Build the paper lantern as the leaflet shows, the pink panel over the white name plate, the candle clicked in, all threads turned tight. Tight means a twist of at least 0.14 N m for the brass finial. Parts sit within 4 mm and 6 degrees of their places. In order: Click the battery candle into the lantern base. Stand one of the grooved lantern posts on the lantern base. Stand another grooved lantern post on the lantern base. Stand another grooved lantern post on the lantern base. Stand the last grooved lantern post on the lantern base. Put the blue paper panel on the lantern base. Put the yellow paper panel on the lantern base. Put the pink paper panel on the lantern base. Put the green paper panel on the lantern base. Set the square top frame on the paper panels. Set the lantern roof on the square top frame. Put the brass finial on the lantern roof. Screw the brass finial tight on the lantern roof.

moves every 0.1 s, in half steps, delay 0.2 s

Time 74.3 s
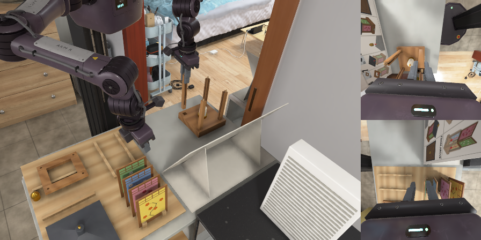C542 R479655386512598517564506423028e404573401 L513652476500600500448500585016e532554542

R492512467484506508500e528492500 L500512504e497506493
R496514489e519500499 Le499504496
R498510501
R497504503 L497498503
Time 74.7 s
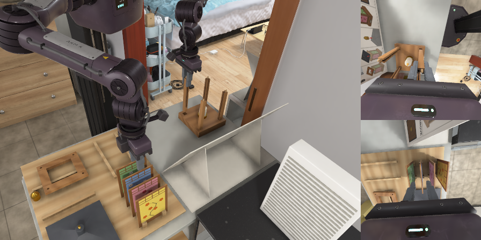C542 R477657372502600499557498418028e410569400 L514656477500600500443500582016e532556542

hold
hold
hold
R500498504
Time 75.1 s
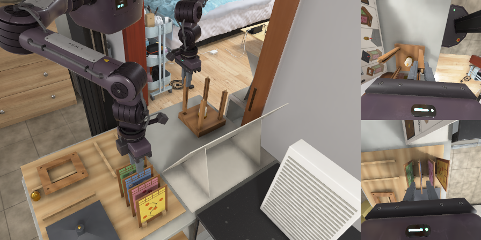C542 R476659371501600498557497418028e410569400 L514656477500600500443500582016e533557542

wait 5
L501504504
L501508504
L501508504
L500508504
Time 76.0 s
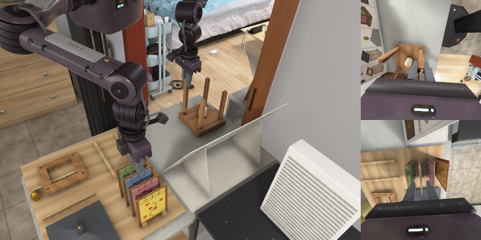C542 R476659371501600498557497418028e410569400 L514657477500600500443500582016e533557542

L500508504
L501508504
L501510504
L499510503
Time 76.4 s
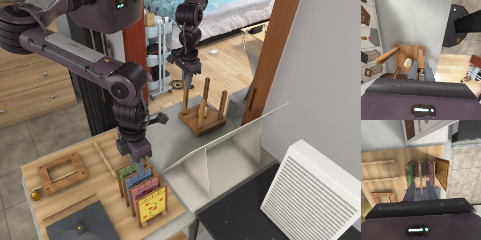C542 R477659371501600498557497418028e410569400 L514659477500600500443500582016e533558542

L499508503
L499508503
L499508503
L499508503
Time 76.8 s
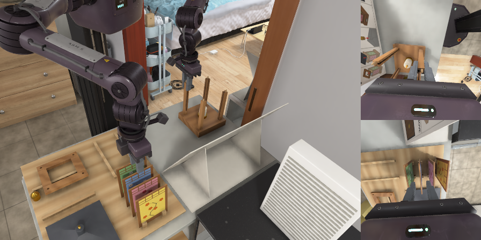C542 R477659371501600498557497418028e410569400 L515662477500600500443500582016e533560542

L500508504
L500510504
L499510503
L499508503
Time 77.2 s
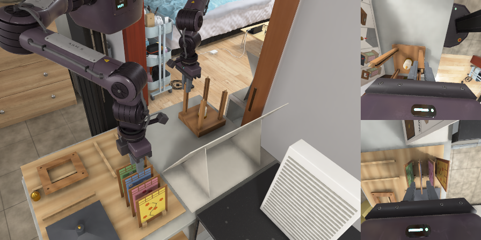C542 R477659371501600498557497418028e410569400 L514664477500600500443500582016e533561541

L499508503
L500506504
hold
hold
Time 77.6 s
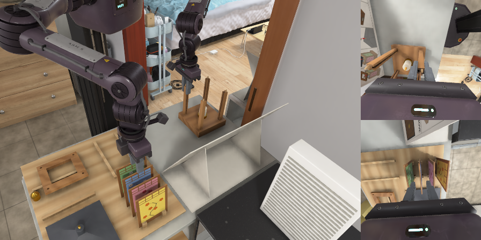C542 R477659371501600498557497418028e410569400 L514666477500600500443500582016e533562541

hold
R499506503 L499498503500498500520
R499514503
R499526503
R500534504
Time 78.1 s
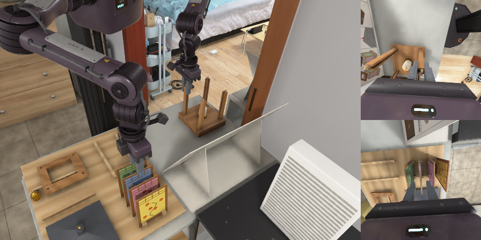C542 R477659371502600498557497418028e410569400 L515666477500600500443500582016e533563541

R500538504 L499500503
R501534502500500500472
R499526503
R499516503
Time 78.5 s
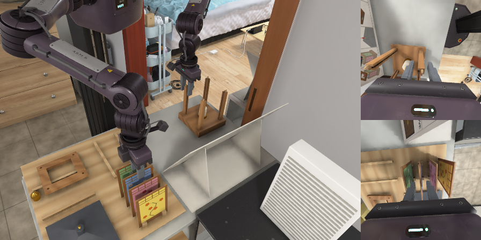C542 R477667371501600498557498418028e412572400 L515666477500600500442500582036e533563541

hold
hold
hold
hold
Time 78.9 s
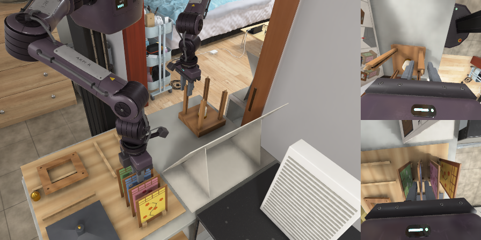C542 R477672371501600498557498418012e413573400 L514667477500600500442500582036e533563541

hold
hold
R500488504 L499488503
R500476504 L500478504
R497458503 L502466512496496500500
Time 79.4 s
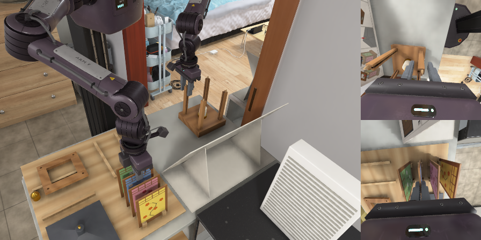C542 R477671371501600498557498418003e413573400 L514666477500600500442500582036e533563541

R499442503 L506458521492492501540
R504430509498498501500 L513452536486484503540
R509422518498494501500e506466500 L522452554481474505540e528482603
R522424530500488500500e518454502 L532458573472464506540e526492642
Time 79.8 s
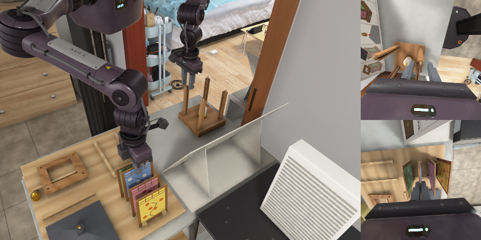C542 R477663371502600498557498418003e411571400 L515660479500600497440502580036e535559546

R534430545501480502500e531450503 L537466587467456510540e513504675
R546442560501474502500e543446507 L538470590465454515540e488512684
R556448569500470500500e551450511 L540470588466456517540e464522687
R559454572500466500500e556456513 L537472587467458519529e436536676
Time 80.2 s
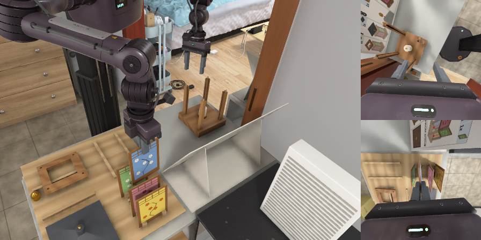C542 R483646379501600498567498426003e412562401 L523650496498596474418513555074e540557578

R561456575501464502500e562458517 L536474585467458521500e413540665
R564454579501464502500e566462522 L534474579467462521500
R567452582500464500500e571454531 L531476572472468521500
R569452585500462500500e572454537 L526482557479476517500
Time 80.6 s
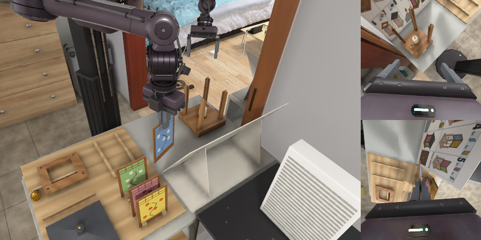C542 R497635395501600498584498446003e423551404 L532644515497586449403510523110e526564618

R570454585500460500500e573452545 L519488538485484512500
R567460586503460501500e573456552 L510492520492490507500
R563464587503462501500e568468551
R557470594500462500500e564478551
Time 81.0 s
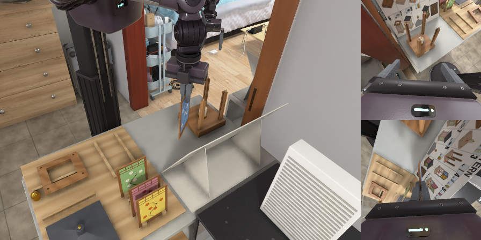C542 R513625414501600498596499473003e438541411 L537640525497577436400501506110e508570636

R551478601500462500500e563484553 L496498500
R546484605502462499500e561490554
R545490609502460499500e561494558
R544492610502460499500e559496565
